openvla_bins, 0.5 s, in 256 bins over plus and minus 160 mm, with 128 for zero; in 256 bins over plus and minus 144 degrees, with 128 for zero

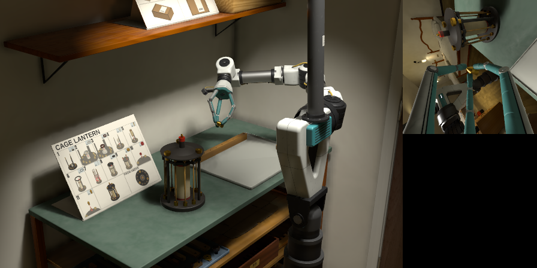R 69 -46 2291, -12 82 -57, 73 46 51, 18, tips 0 -15 199, 13 8 199, -13 8 200. Base. Camera 1108, 0 -92 -38

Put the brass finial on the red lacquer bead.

62 136 51 119 112 144 5 128 128 128 128 128 128 128 128 128 128 128 128
